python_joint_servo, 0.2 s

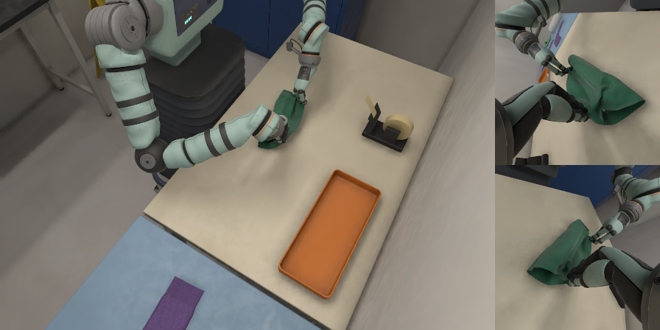R joints 28 30 -27 109 91 -95 -25, 415 -89 36, 19 2 -98, -9 100 0, 0, tips 12 35 105, 18 41 105, 3 39 106. L joints 40 47 -51 118 74 -67 0, 401 76 38, 19 3 -98, -16 99 0, 0, tips 12 -34 106, 19 -41 105, 3 -37 105. Torso joints 271. Base. Camera 659 -655 883, -28 44 -85, 85 53 -1
right.servo_j([0.487, 0.521, -0.470, 1.906, 1.582, -1.660, -0.429])
right.gripper.move(0.000)
right.move_thumb(0.012, 0.035, 0.105)
right.move_index(0.018, 0.041, 0.105)
right.move_middle(0.003, 0.039, 0.106)
left.servo_j([0.695, 0.817, -0.895, 2.053, 1.290, -1.171, 0.002])
left.gripper.move(0.000)
left.move_thumb(0.012, -0.034, 0.106)
left.move_index(0.019, -0.041, 0.105)
left.move_middle(0.003, -0.037, 0.105)
torso.move(0.271)
base.move(0.000, 0.000, 0.000)

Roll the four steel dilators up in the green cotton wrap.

right.servo_j([0.464, 0.526, -0.463, 1.948, 1.550, -1.646, -0.438])
right.move_thumb(0.020, 0.079, 0.075)
right.move_index(0.014, 0.014, 0.087)
right.move_middle(0.005, 0.024, 0.095)
left.servo_j([0.680, 0.822, -0.893, 2.091, 1.243, -1.179, 0.027])
left.move_thumb(0.019, -0.080, 0.076)
left.move_index(0.013, -0.013, 0.087)
left.move_middle(0.006, -0.024, 0.096)
